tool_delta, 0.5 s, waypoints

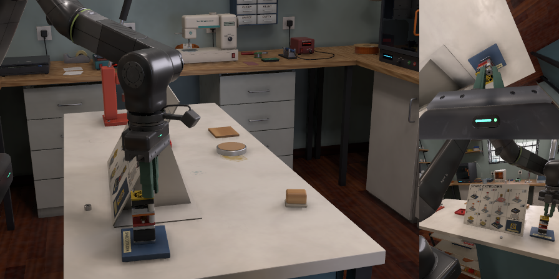R -118 392 969, 0 100 0, -26 0 -97, 15. Base. Camera 519, 0 29 96, 100 2 0

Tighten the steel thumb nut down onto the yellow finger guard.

R500500500500500426515 B500500500
